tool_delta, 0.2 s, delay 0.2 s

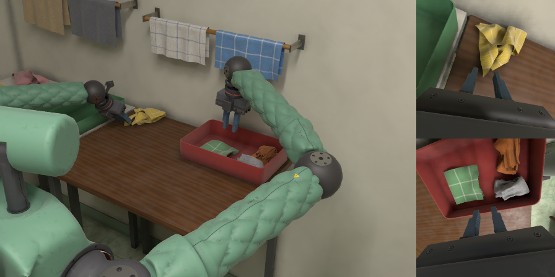R 87 742 1434, -8 100 5, 83 9 -56, 26. L -329 869 1730, 40 77 49, 85 -12 -51, 35. Camera 903, 1 48 88, 100 -2 0

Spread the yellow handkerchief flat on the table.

R500500500 L500500511
